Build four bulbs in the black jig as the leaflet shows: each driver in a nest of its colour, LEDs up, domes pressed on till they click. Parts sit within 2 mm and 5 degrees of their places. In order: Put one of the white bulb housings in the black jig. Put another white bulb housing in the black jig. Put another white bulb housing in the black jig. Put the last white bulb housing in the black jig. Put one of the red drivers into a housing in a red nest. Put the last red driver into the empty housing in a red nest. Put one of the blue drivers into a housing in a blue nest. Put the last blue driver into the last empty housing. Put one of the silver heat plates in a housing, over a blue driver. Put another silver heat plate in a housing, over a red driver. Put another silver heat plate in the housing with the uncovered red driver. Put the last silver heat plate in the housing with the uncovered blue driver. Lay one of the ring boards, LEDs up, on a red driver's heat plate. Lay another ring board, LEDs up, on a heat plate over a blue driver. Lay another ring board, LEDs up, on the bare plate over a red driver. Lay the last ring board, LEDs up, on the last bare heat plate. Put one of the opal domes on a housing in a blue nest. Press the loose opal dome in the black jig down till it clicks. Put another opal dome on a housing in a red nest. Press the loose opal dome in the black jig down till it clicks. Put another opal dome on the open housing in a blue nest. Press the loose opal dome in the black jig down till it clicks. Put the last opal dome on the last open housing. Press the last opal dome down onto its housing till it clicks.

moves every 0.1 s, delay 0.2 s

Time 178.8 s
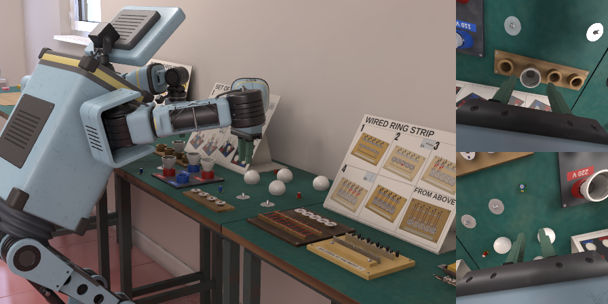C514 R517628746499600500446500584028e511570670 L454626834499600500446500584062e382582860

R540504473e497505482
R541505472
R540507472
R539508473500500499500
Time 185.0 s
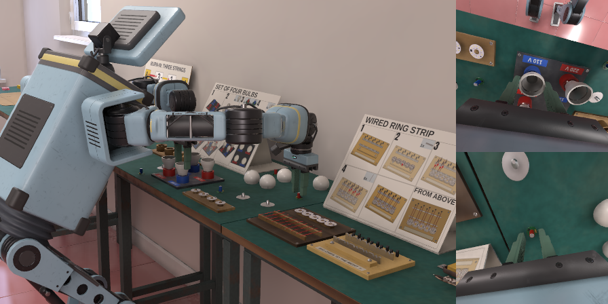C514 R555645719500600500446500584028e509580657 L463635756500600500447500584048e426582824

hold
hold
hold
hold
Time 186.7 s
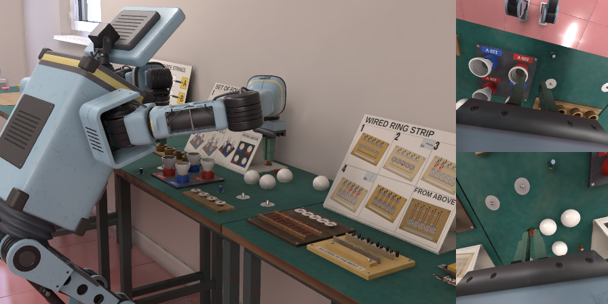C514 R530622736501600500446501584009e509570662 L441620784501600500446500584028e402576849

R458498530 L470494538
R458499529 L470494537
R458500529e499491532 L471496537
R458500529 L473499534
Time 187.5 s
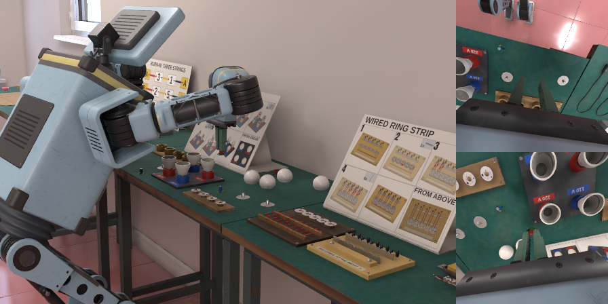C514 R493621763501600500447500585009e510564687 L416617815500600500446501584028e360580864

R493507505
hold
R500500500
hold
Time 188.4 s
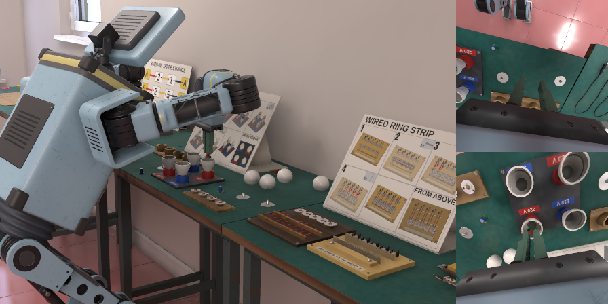C514 R484626769500600500446500584009e509564696 L415619816500600500446500584028e357579865

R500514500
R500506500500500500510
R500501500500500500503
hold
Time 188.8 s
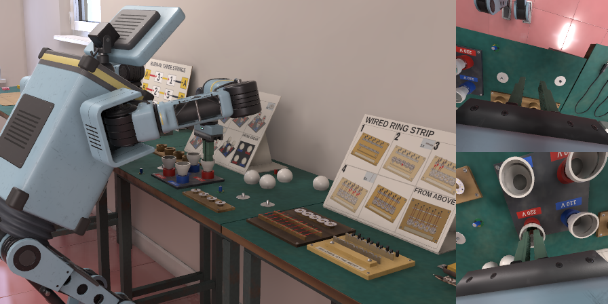C514 R484634769500600500446500584009e509568696 L415619816500600500446500584028e357579865

hold
hold
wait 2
R500493500
R501487499
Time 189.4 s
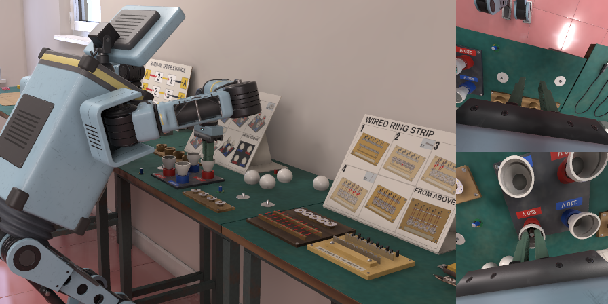C514 R484634769500600500446500584012e509568696 L415619816500600500446500584028e357579865

R506484495
R511486490500499500500
R518491489501493500500
R523497490501486500516
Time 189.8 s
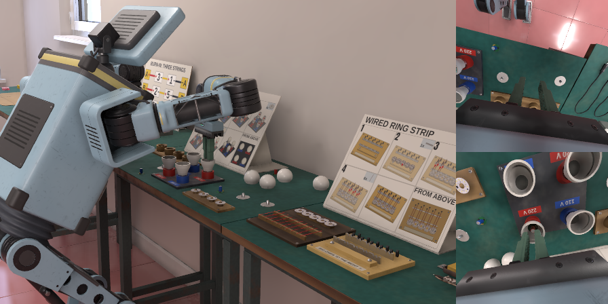C514 R485629768500600500447500585012e509567695 L415619816500600500446500584028e357579865

R526501493501483500500e502502486
R526502497502483499500
R526502499502483499500
R527503501502483499500
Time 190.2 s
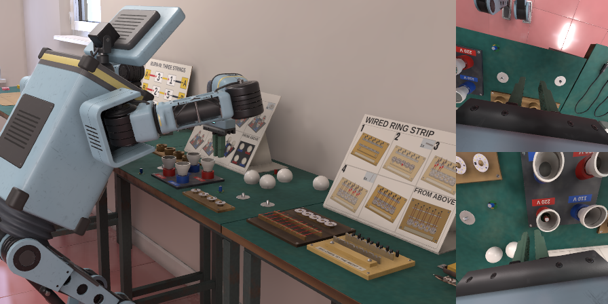C514 R495627764500600502432499574012e510567687 L415619816500600500446500584028e357579864

R527504502502483499500
R527504504502483500500
R526504505502483500500
R526504506502483499500
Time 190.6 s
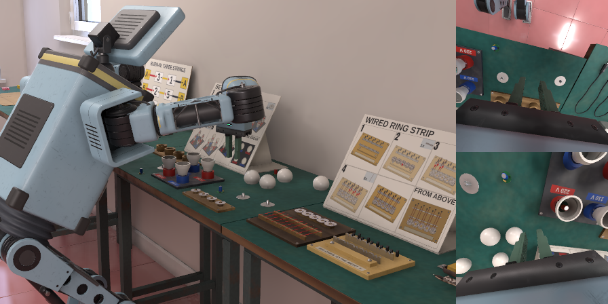C514 R506628764500600505416498553027e511570684 L415619816500600500446500584028e357579864

R525504508502482499500
R524505509502482499500e501502509
R524505510502483499500
R524504511502483499500
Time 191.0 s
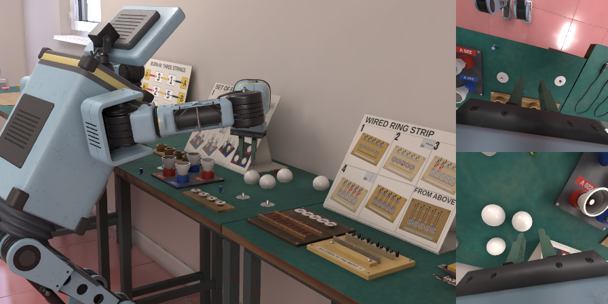C514 R518630766498600507404496529028e512574686 L415619816500600500446500584028e357579865

R524505512502483499500
R523506513502483499500
R522506514502483499500
R521505516502483499500
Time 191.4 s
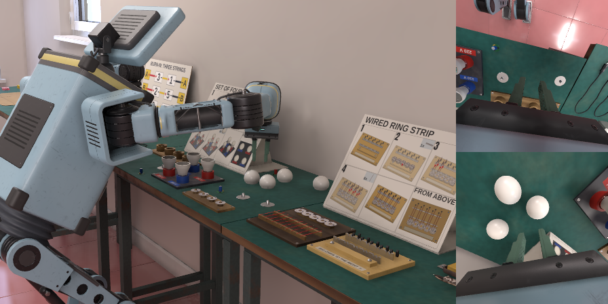C514 R529632771497600509400497503028e511576691 L415619816500600500446500584028e357579865

R520505518502483499500
R518507519502483499500
R514508520502483499500
R510509520502483498500
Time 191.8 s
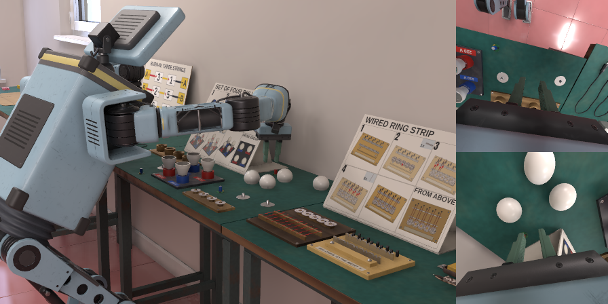C514 R538635778494599510403497476028e510579702 L415619816500600500446500584028e357579865

R505509516502483498500
R501509510502484499500
R500505504501490499500
hold
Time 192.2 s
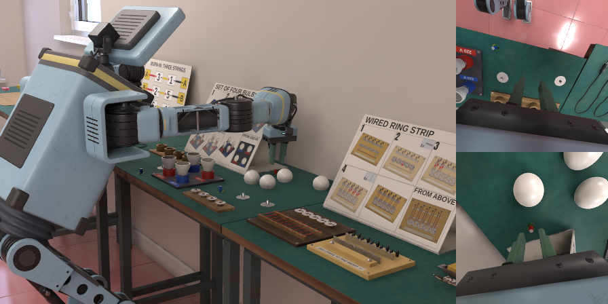C514 R543639786493599511412499452028e505583715 L415619816500600500446500584028e357579865

hold
hold
R500506500
R499511500
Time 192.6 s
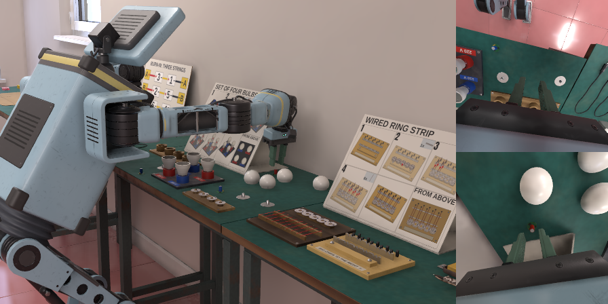C514 R543640787492599511417500444028e504584716 L415619816500600500446500584028e357579865

R499511499e501502499
R499507499
R500503500
R500503500
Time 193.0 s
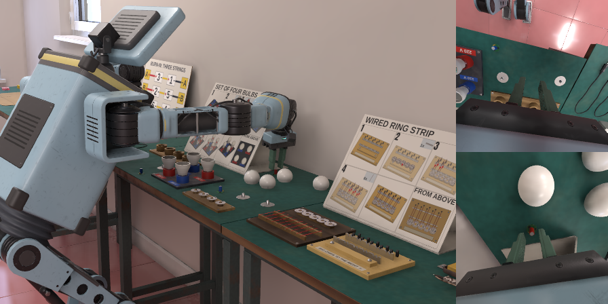C514 R542643787492599511417500444028e504585716 L415619816500600500446500584028e357579865

hold
hold
R500500500500500500472
hold
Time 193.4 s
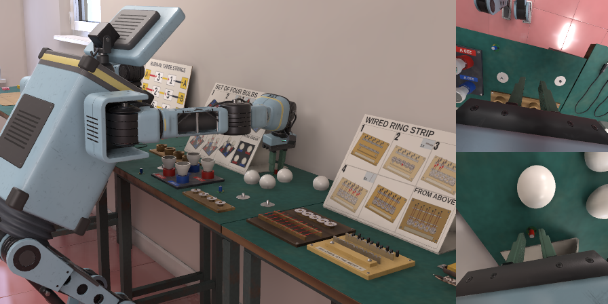C514 R542645787493599511417500444028e504586716 L415619816500600500446500584028e357579865

hold
hold
hold
hold
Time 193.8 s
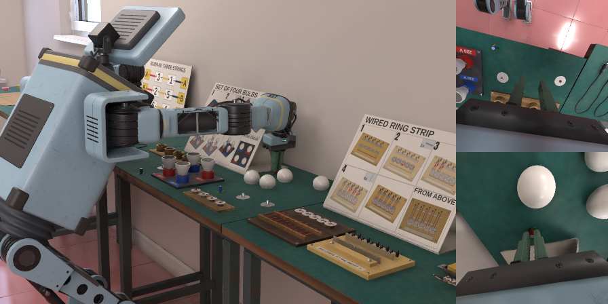C514 R542645787493599511417500444009e504586716 L415619816500600500446500584028e357579865

R500490499
R498479497500501500500
R493471491500507500500
R487471484500514501500
R478475480500517501500e512483460
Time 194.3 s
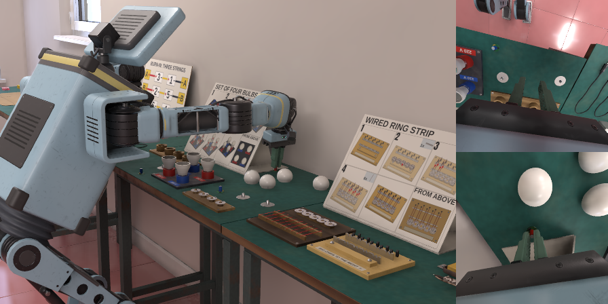C514 R542640786493599511417500445009e505583714 L415619816500600500446500584028e357579865

R470482481500517501500e509483461
R465487482500517501500
R463490485500517501500
R461493487499517501500
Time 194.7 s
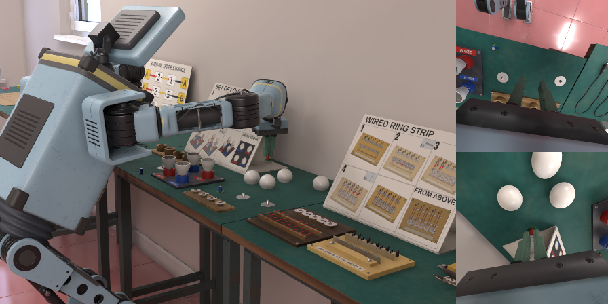C514 R533629779496599513406501466009e510576698 L415619816500600500446500584028e357579864

R461494488499517501500
R460494490499518501500e500490488 Le501500500
R460495491500518501500e499489491
R460496493500517501500e499491495
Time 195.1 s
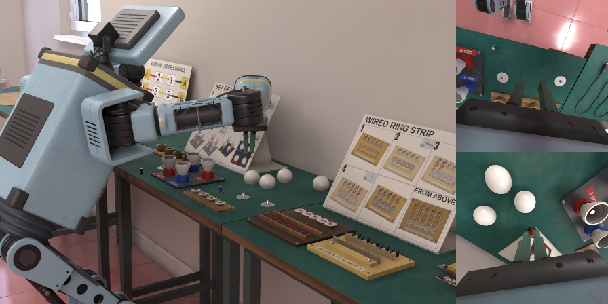C514 R516626773499599514400501491009e511573688 L415619816500600500446500584028e357579864

R460496494500517501500e498491501 Le501503500
R459497496499517501500
R459497496499517501500
R459496498500517500500
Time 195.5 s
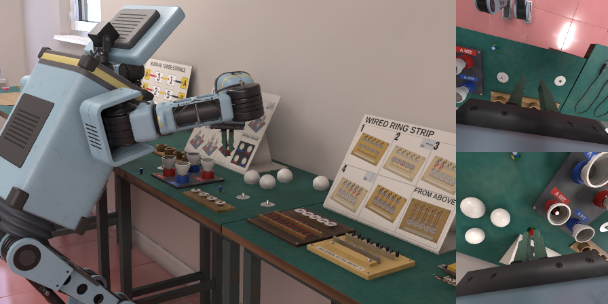C514 R498624769503599514402500519009e511568686 L415619816500600500446500584028e357579865

R459497499500517500500
R459497501499517501500e493486522
R459498502499517501500
R460499504500517500500
